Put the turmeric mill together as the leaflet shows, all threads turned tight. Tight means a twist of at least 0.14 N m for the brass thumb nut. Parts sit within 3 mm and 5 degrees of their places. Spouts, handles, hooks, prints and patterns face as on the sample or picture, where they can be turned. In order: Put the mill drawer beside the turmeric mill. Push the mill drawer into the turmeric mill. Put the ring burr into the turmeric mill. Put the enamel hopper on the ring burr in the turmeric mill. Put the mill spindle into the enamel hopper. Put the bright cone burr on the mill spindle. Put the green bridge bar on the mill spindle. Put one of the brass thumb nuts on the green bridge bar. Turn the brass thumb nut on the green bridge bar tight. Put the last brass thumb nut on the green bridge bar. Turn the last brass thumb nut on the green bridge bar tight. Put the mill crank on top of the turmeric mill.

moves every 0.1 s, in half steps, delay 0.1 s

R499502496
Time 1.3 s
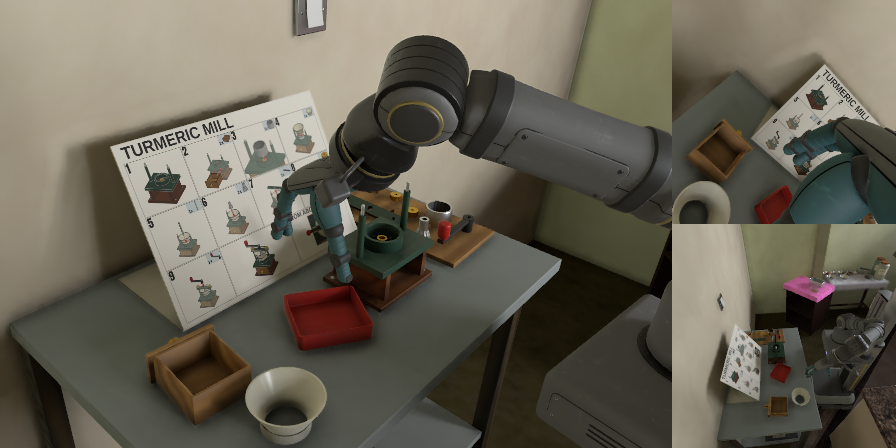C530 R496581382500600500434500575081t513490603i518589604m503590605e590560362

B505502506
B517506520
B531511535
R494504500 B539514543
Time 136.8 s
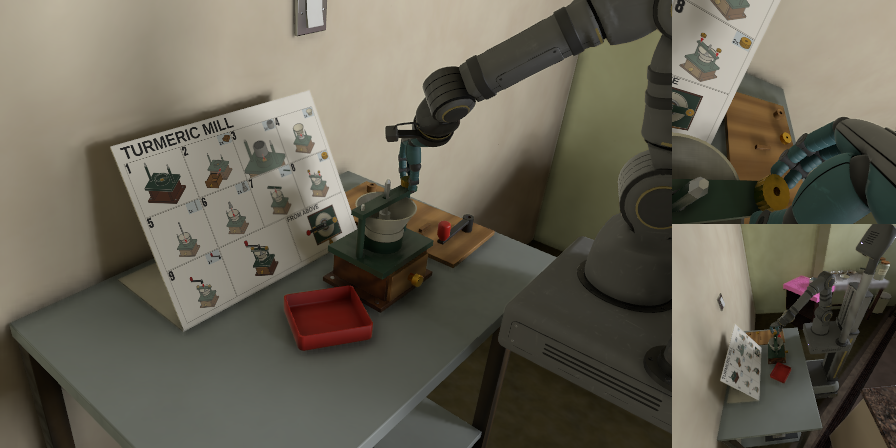C530 R535615494500600500487500599025t512521605i518558605m504559605e608529452

Rt501505499i500497499m500499500
R500500497500520500500t501514496i499491498m500496499
R500500497500558500500t503525490i499484494m500493497
R500500497500588500500t504531485i499480492m500491496
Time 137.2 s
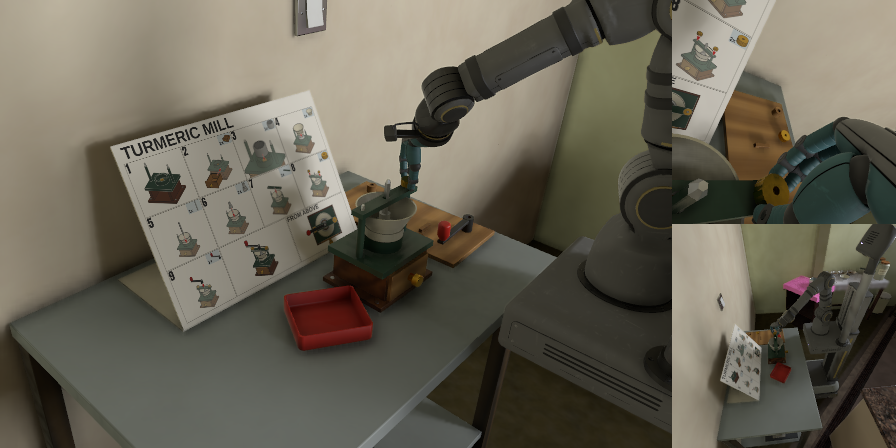C530 R535615493500600500493500600020t512524604i518556605m504556604e608529452

R500500497500602500500t505530486i499480492
R500498497502598499500t508530486i499480492m500493498
R503498498502590499500
R503498498500570497500t514529487m501492498
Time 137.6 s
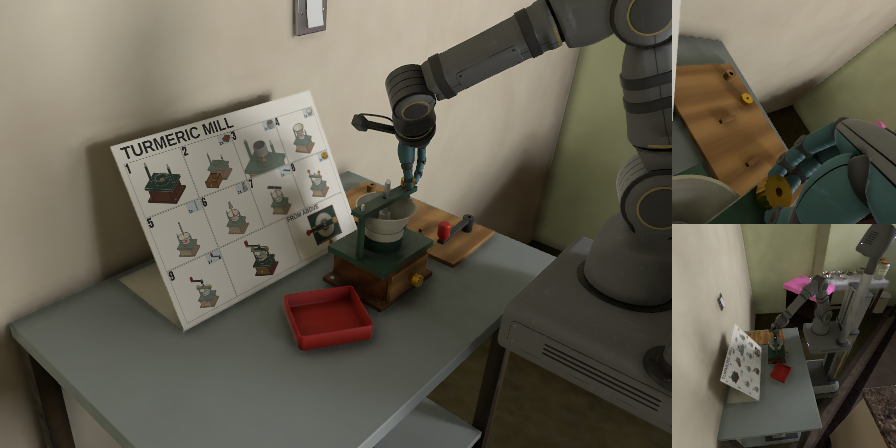C530 R535615493499600500544501590015t504527603i519554604m503554604e597532455

R505498496499544498500t516529487m501492497
hold
R504498495500510500500t520529487
hold
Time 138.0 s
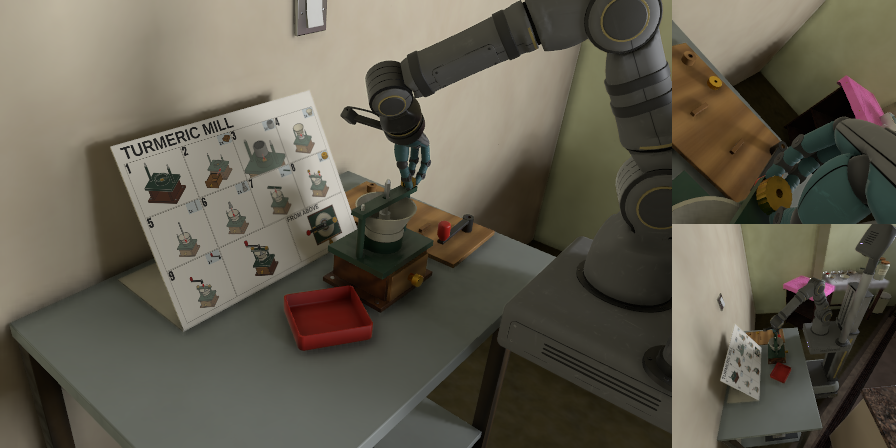C530 R535615494500600500564500577013t502527602i520553604m504554604e590535457

Rt522529486i497482492
hold
Rt515523491i498485495m500496499
R497496500t505508499i498494499m500499500
Rt499499500i499500500m500502500
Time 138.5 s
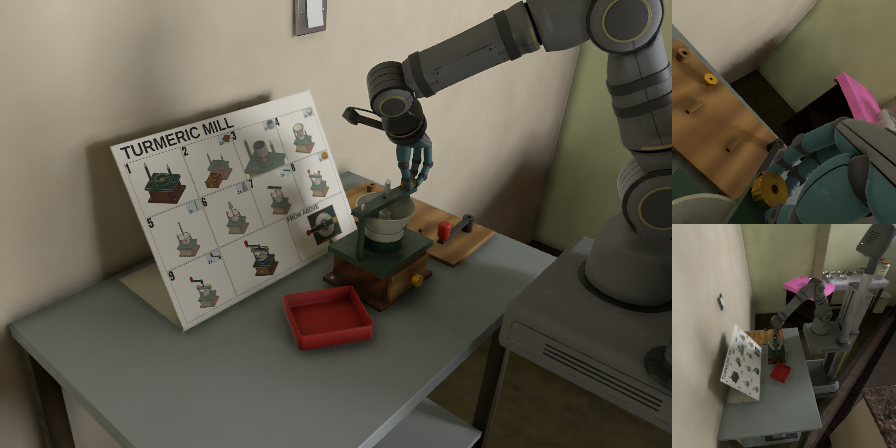C530 R535615493500600500565500576012t505528603i521554605m504551603e590535457

Rt499499500i499501500m500502500
Rt500499500m500503500
Rt501498500i500502500m500503500
Rt503493500i500506500m500506500
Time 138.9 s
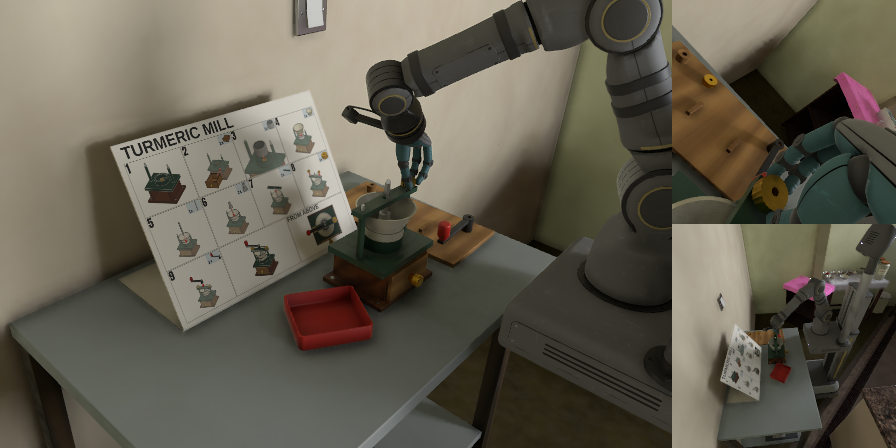C530 R535614493500600500565500576018t503525603i520556605m504555604e590535457

Rt507490501i499507500m500507501
Rt509492501i498505500m500504501
Rt506497501i498501500m500502501
hold
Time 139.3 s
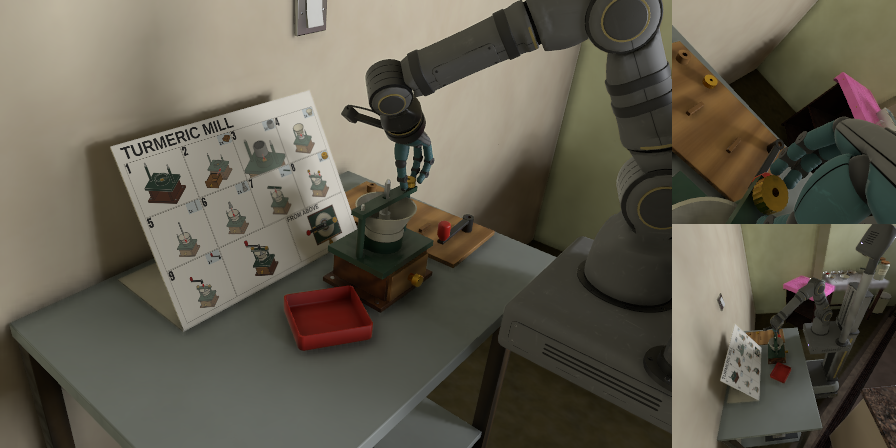C530 R535614493500600500565500576032t509517604i519562605m504561604e590535457

R500500497500486500500t501501500
R499500498500460500500t501501500
R499500498500436500500t501506500i500496500m500496500
R498500497500420500500t501505500
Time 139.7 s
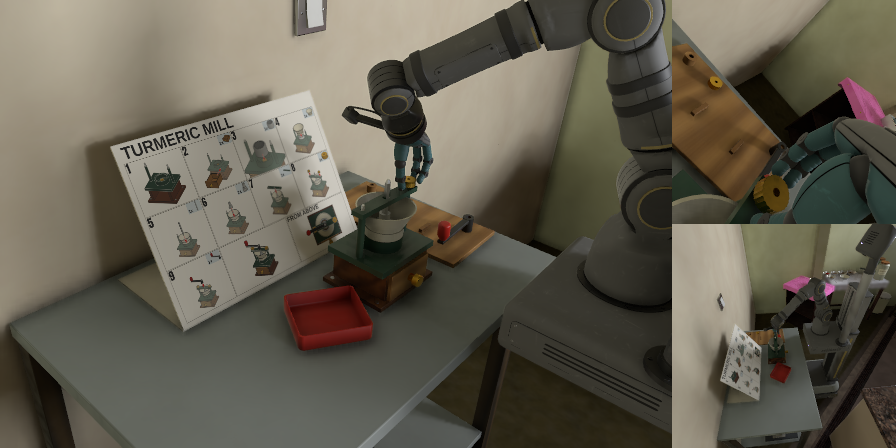C530 R535614494500600500556501583032t512517604i518562605m504561605e594533456

R498500497503430500500t501504500i500496500m500496500
R498500497503454500500t501503500m500499500
Rt501514497i500491498m500496499
Rt502525491i499484495m500492497
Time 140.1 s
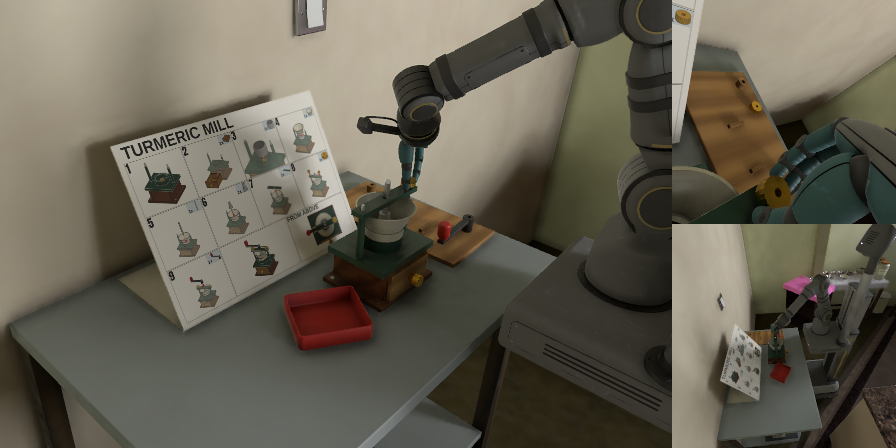C530 R535614493500600500524500597022t513522604i518557605m504557605e600531454

Rt503530486i499481492m500490496
R502498499t503529487
R503498498500502500500t503529486i500480492m500489496
R503498498500506500500t503529487
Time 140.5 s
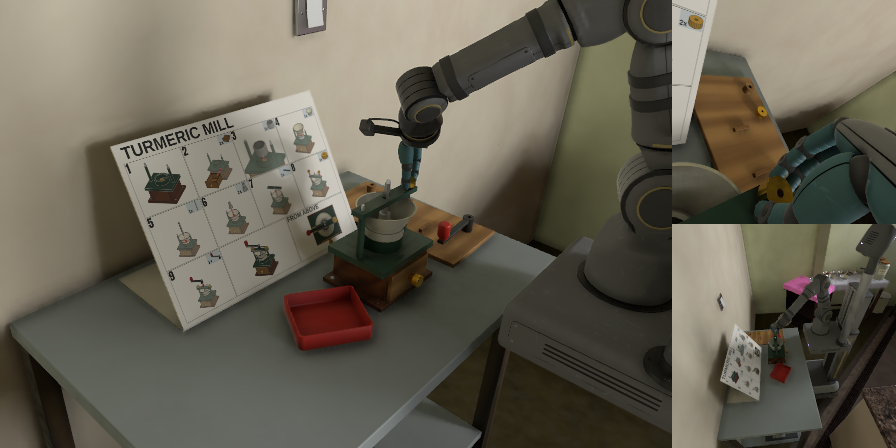C530 R534615493500600500522500598017t513525604i518554604m503555604e600531454

R502498499500522500500i499481493
R500498500500548500500
R500498500500566500500
R502498499500574500500
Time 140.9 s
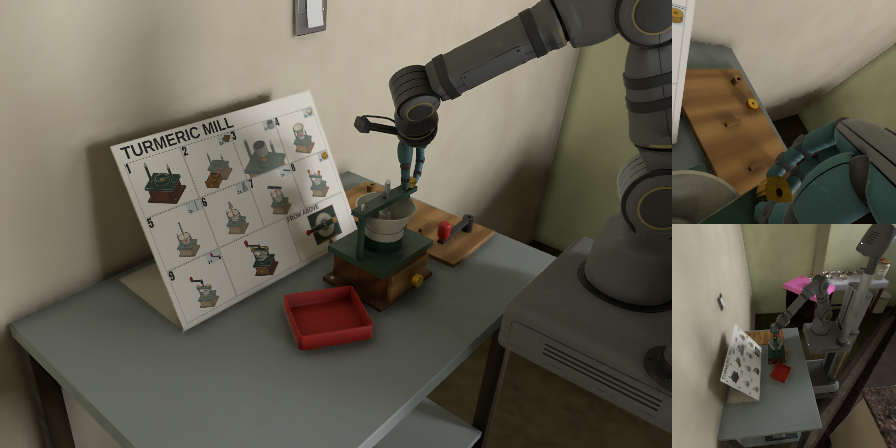C530 R534614493499600500541500591016t511525604i519553605m502555604e596533455

R504498499500564500500
Rt508530486
hold
R505498496499508498500t512530486i497484493m501489496
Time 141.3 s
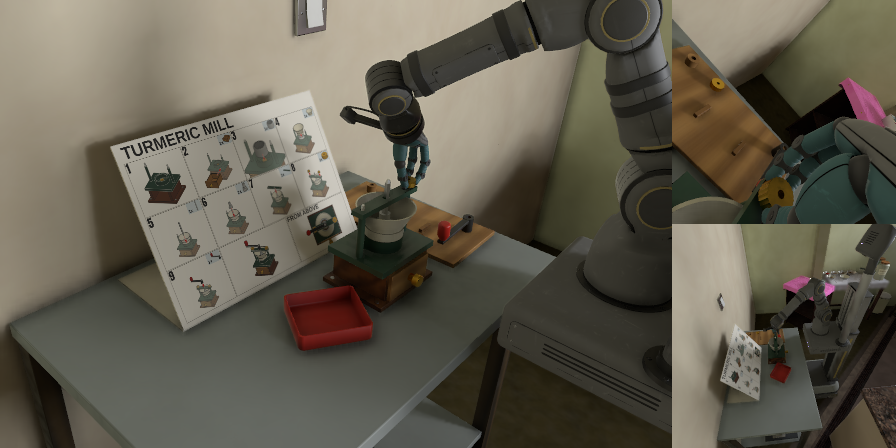C530 R534615494499600500564501577016t506525603i520552604m503555605e590535457

hold
hold
Rt514530486
R506498495500506500500
R506498495500530500500
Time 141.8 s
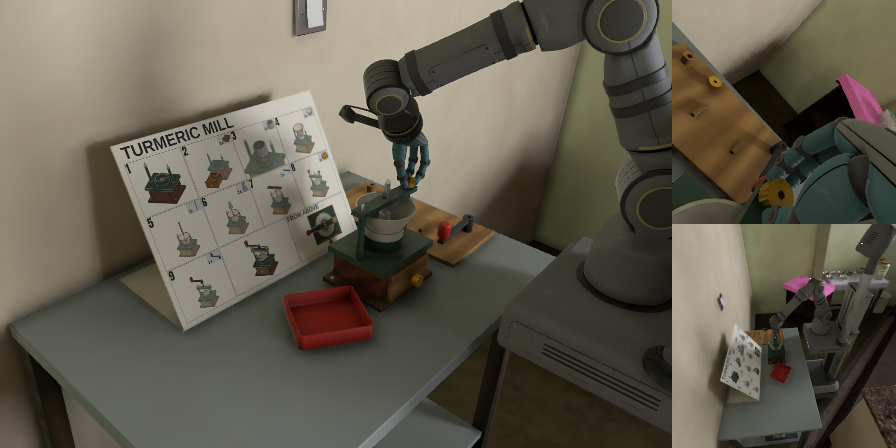C530 R534614494500600500565501576016t507525603i519552604m503555605e590535457

R506498495500552500500t515531485
R506498495500548500500
R508498494502532499500
Rt517531485i498483493
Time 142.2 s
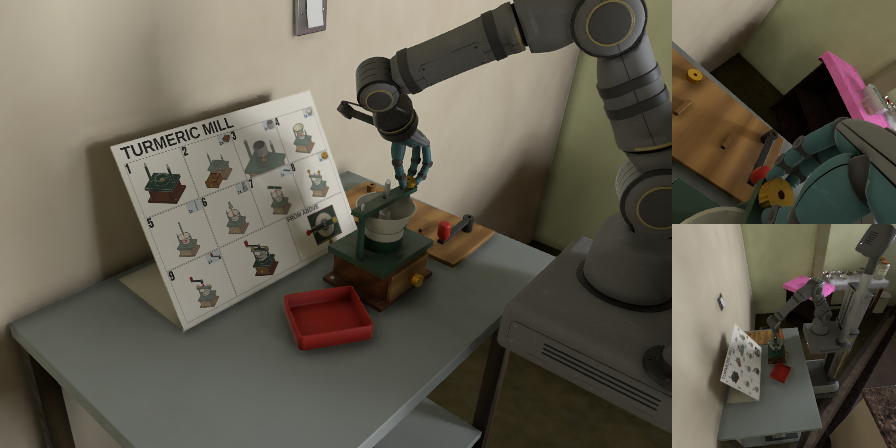C530 R534614494499600500578501563016t506525603i519552604m503556605e587537458

hold
R505498494499504498500
Rt518532484i496483492
hold
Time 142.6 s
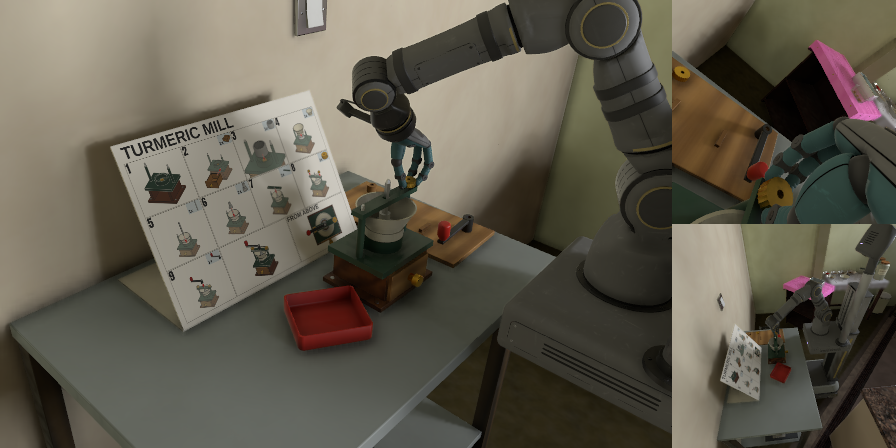C530 R534614494499600500581500559016t507525604i521552604m503555605e586537459

hold
Rt511518495i500490497m500494498
Rt497501500i504497500m500501501
R500498497t497500500i503498500m500503501
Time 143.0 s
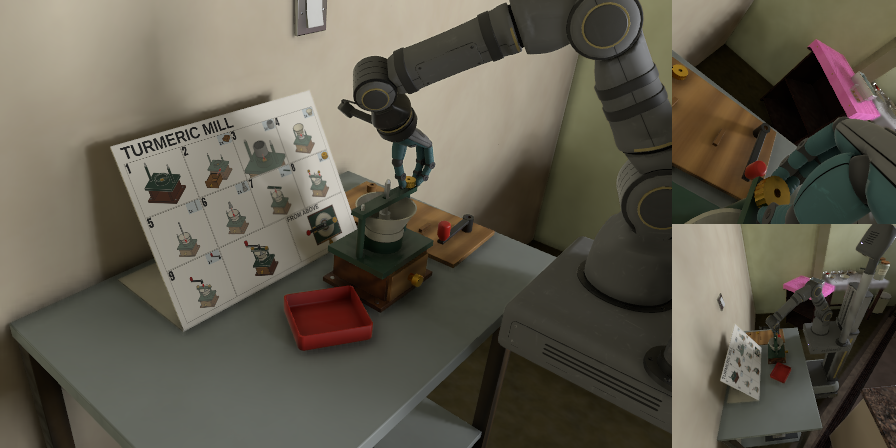C530 R535614494500600500581500559018t509524604i517555605m503554605e586538459

R500498497t498499499i501500499m500503500
R500498497t500499499i501501499m500504499
Rt500499499i501501500m500504500
Rt502493500i500506500m500506500
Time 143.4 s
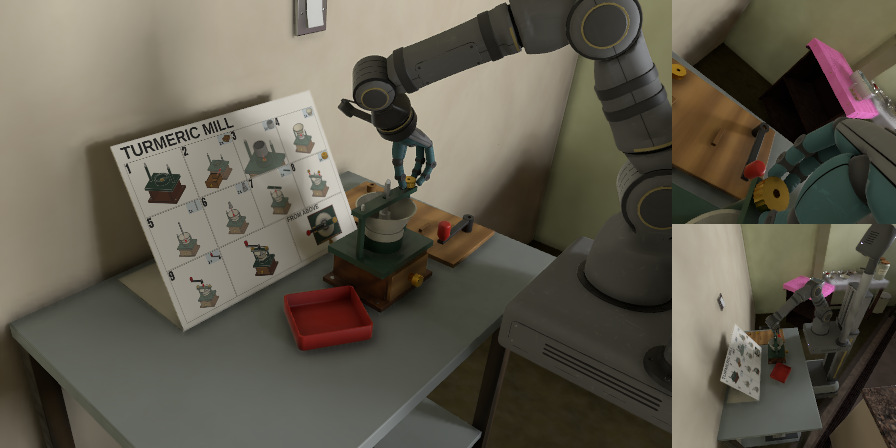C530 R535614494500600500582500558023t507521604i519556604m503558605e586538459

Rt504495501i499506501m500503501
Rt504497500i499504500
Rt504499500
R500492497t502500500i499500500
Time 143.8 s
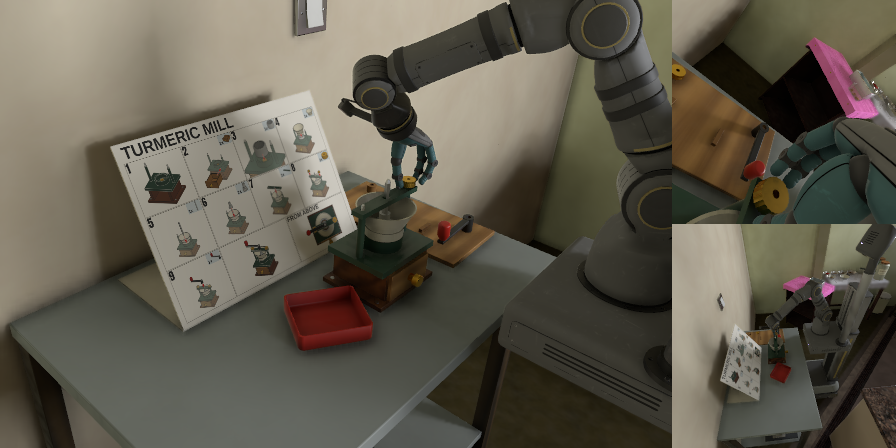C530 R535614494500600500582500558032t510517604i519561605m503562606e586538459

R500478497
R500470500500498500500
R500472503500496500500t501500500
R499482516500492500500
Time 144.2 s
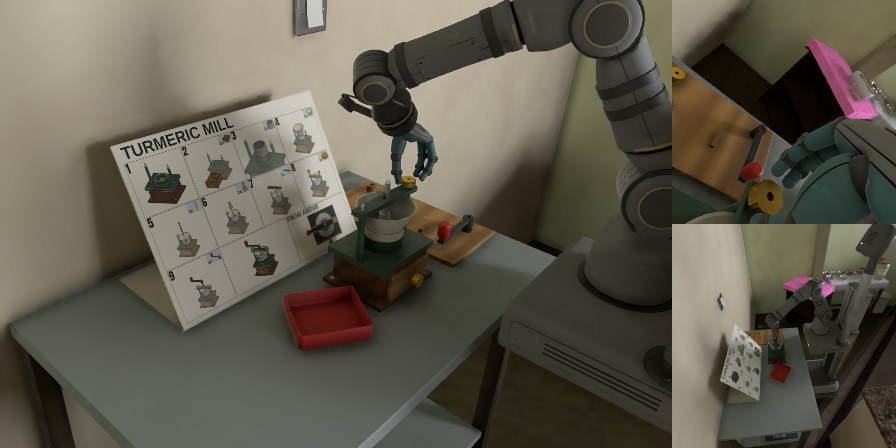C530 R535611494500600500581500558032t512517604i518561605m503562606e587537458

R497492530500484500500
R495502551500474500500
R493512572500464500500
R496522585500458500500t500496500i500504500m500504499
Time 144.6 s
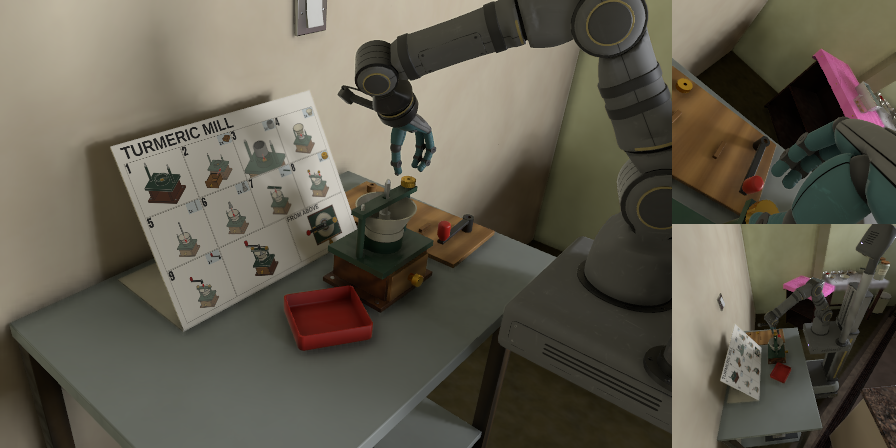C530 R534610500500600499575501566032t513517604i518561605m503562606e588537460

R498532591503454500500
R500538592503452500500
R504544589503450500500
R507550587500450500500i500501500
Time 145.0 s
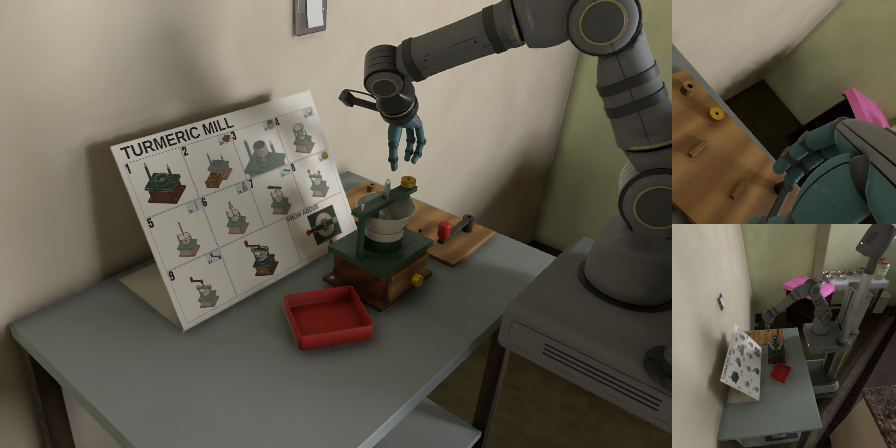C530 R534615515500600500556500583039t513513604i518565605m503565605e588537463

R510552584500450500500
R513554585501450502500
R514554584501450502500
R514554584501450502500
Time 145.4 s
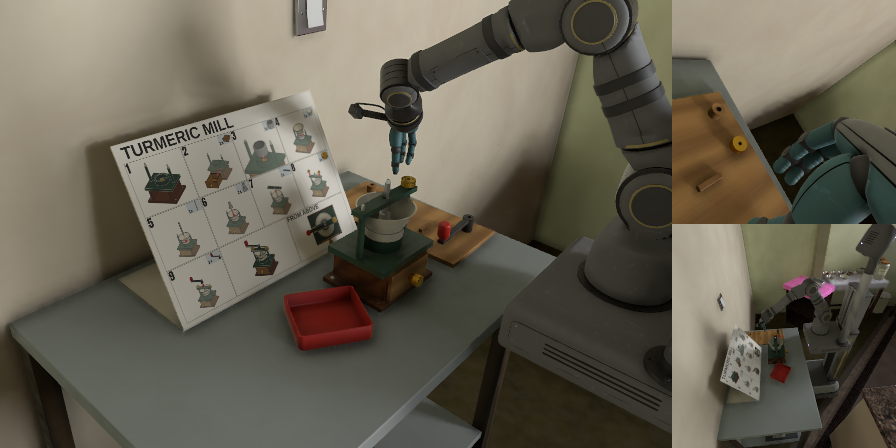C530 R535624529500600499530500595040t513513604i518566605m503566605e588539468

R514554584501452502500
R513552585501452502500
R511552586501452502500
R508552578501454502500
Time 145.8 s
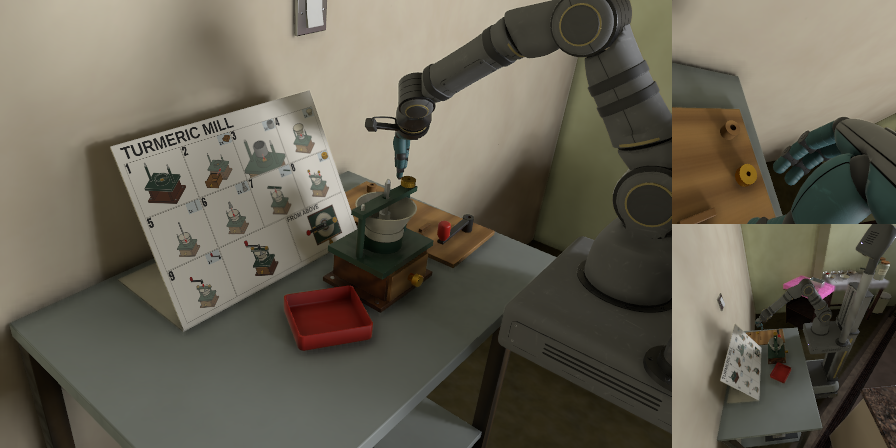C530 R537633543500600499503501600040t513513604i518566605m503566605e588542475

R506550562503460500500
R504540542503470500500
R504524522
hold
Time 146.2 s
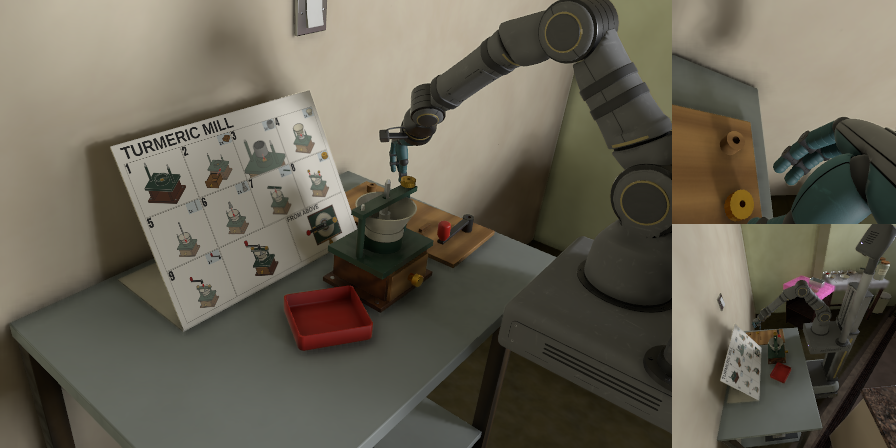C530 R538640554500600500482500598040t513513604i518566605m503566605e587546481

hold
hold
hold
R499516496
R498534494
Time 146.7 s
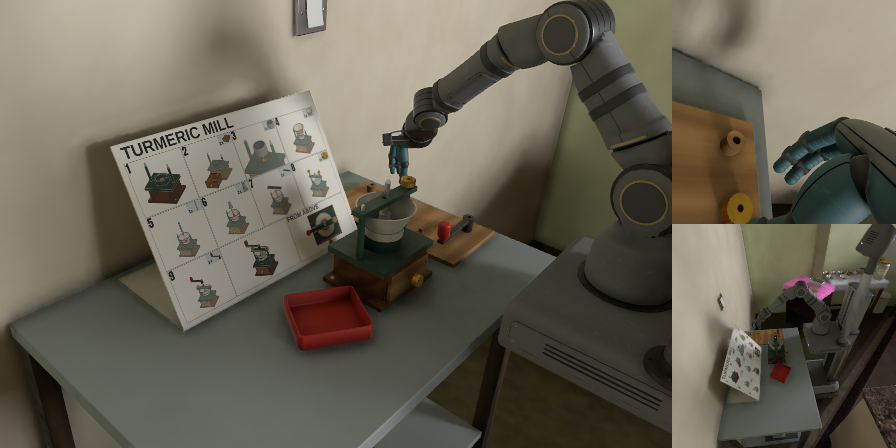C530 R538641555500600500480500598040t513513604i518566605m503566605e587546482

R498548494498500501500
R499550496t500503500i500497500m500498500
R502546496t500505500i500495500m500496500
R502540496
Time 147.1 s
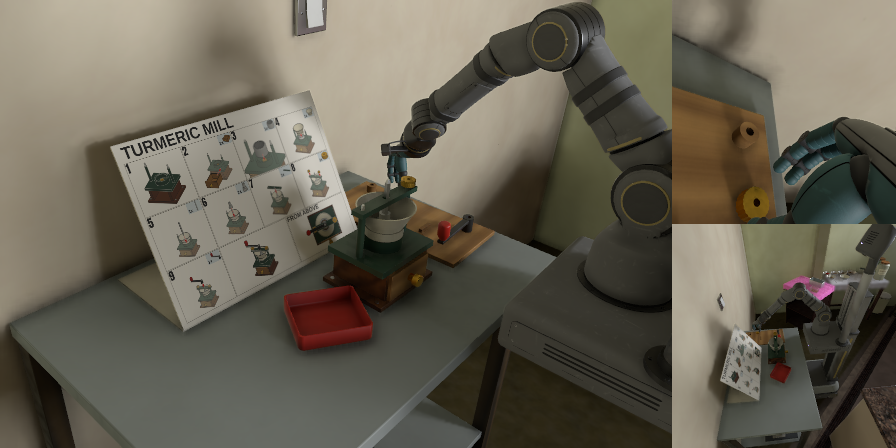C530 R538648554500600500480500598038t513514604i518564605m503565605e583550483

R501526494t500504500i500495500m500496500e489516508
R500512497t500503500i500496500m500496500
R500504497t500503500i500496500m500496500
Rt500503500i500496500m500496500
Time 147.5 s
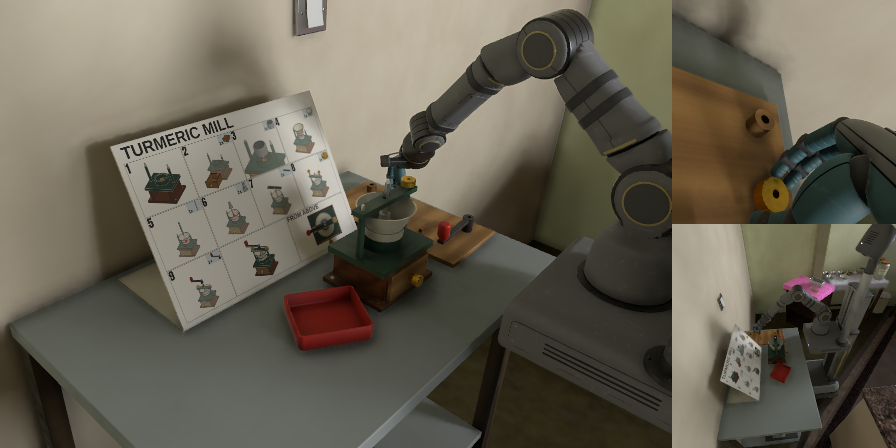C530 R538653554500600499480500598028t513519604i518558605m503559605e582552484

Rt500503500i500496500m500496500
Rt500504500i500496500m500496500
Rt500501500i500499500m500496500
Rt500499500i500501500m500496500
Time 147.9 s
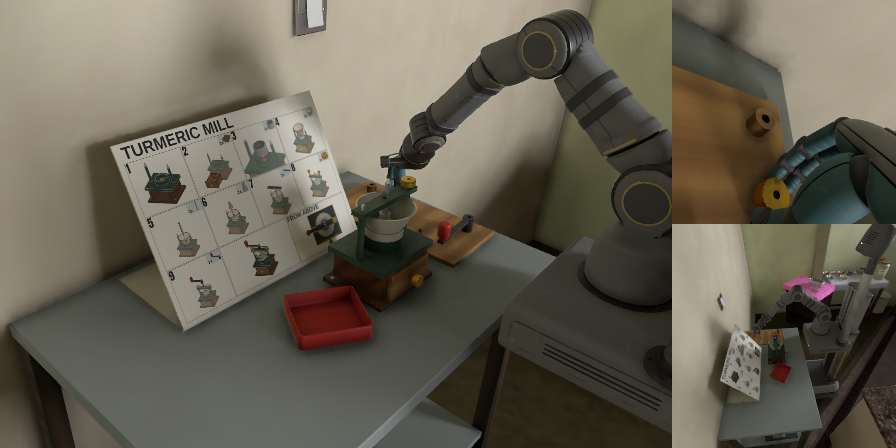C530 R538653554500600500480500598022t513521604i518555605m503555605e582552484

Rt500504499i500497499m501500500
Rt501513497i500492498m500498499
R499492496500498500500
R500478493500492500500t501513497i499492498m500497499
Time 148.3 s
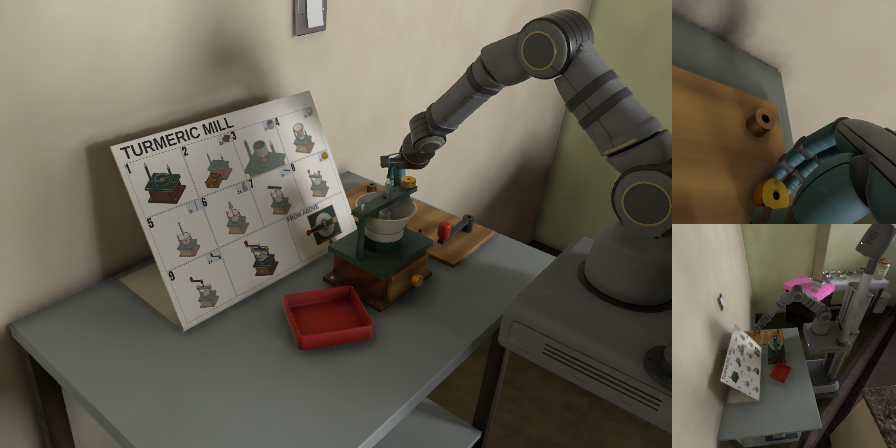C530 R538653554500600499480500598019t513522604i518554605m503554605e582552484

R497464485502482499500t501513496i499491497m500496498
R493456473502470499500t501514496i499490497m501495498
R488456464500460500500t501515496
R485458456500452500500i499489497
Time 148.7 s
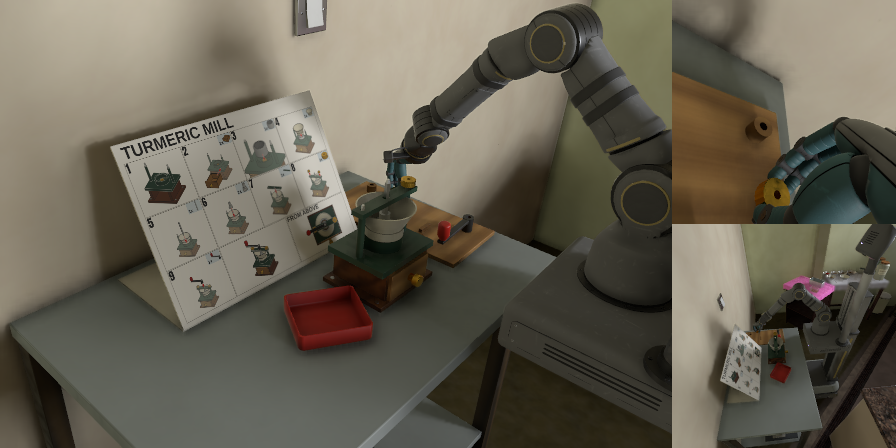C530 R537647552500600500470500595019t513523604i518554605m503554605e587547482

R484460452500450500500m500494498
R482462449500450500500t502516495
R481464447500450500500t502518495i500488496
R481466447500450500500
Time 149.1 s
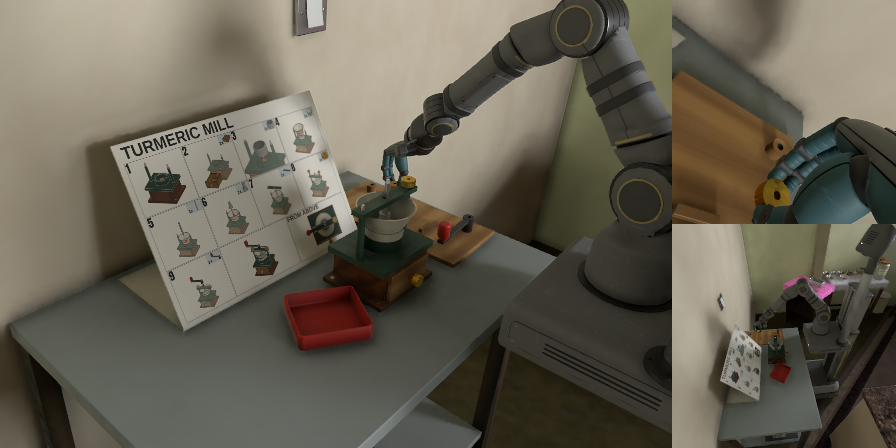C530 R535642545500600500447500585018t513523604i517553605m503554605e593543482

R481466447500448500500t502520494i499487496m500493498
R480466445498448501500i499487495
R480466445498448501500
R480464445498450501500m501493497
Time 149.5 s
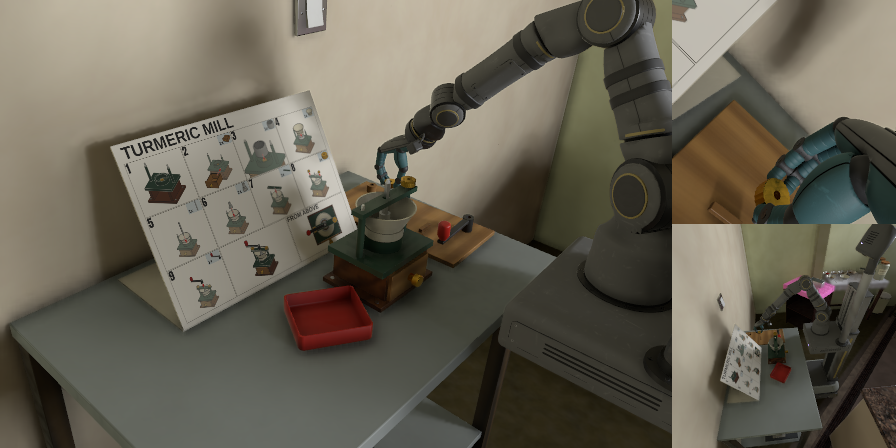C530 R532637537501600500425501567018t513523604i518553605m503554605e604541485

R480464445500450500500
R478464447500448500500
R478464447500448500500
R479464448500448503500e552542546
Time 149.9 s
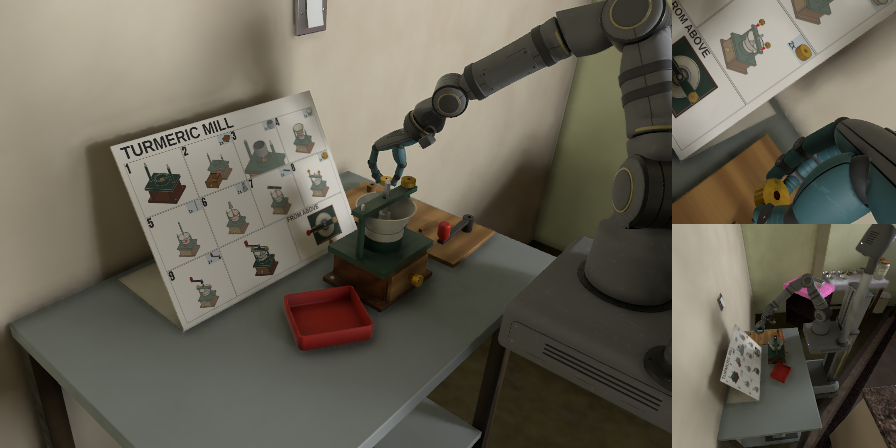C530 R528630528501600500408501540018t513523604i519553605m504554605e616544492

R481464447500450503500e543546545
R481464447498450501500
R480464445500450500500
R481466444500448500500
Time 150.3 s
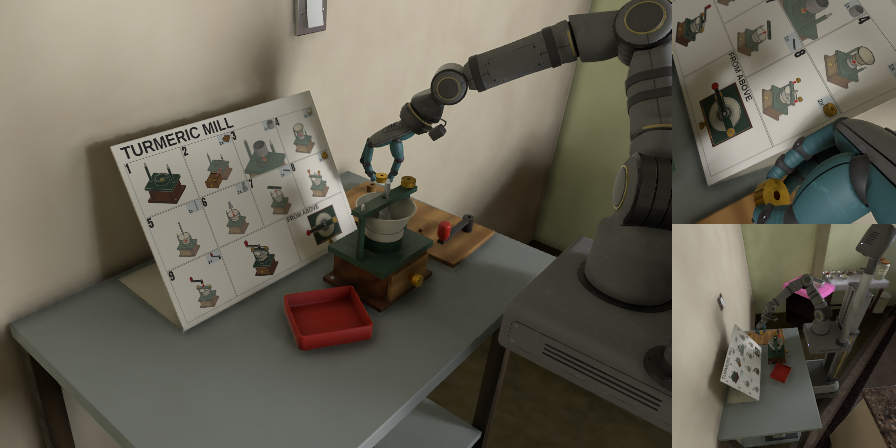C530 R525625519500600500401500512018t513523604i519553605m504554605e622551499

R481468444500448500500
R481468444498450501500
R483470443498450501500
R485472442500450500500
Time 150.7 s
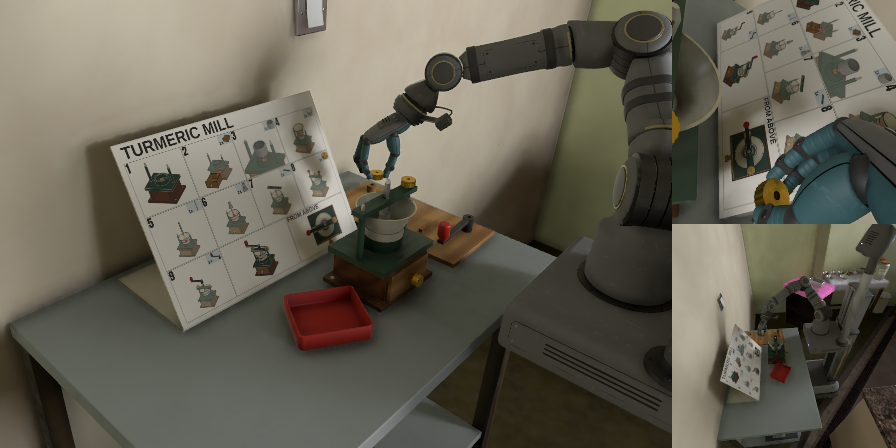C530 R522620512500600500401500487018t513523604i519553605m504554605e622556502

R486472441500450500500
R486474441500448500500
R485474439500450500500
R487476438500450500500
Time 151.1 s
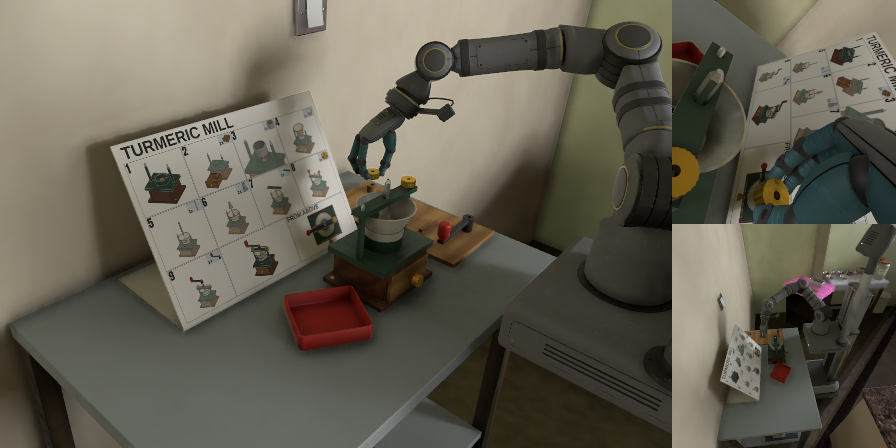C530 R519615502500600500410500456018t513523604i519553605m504554605e618561506

R487478438500450500500
R489480438500450500500
R489480438500448500500
R491482437500450500500e450526507
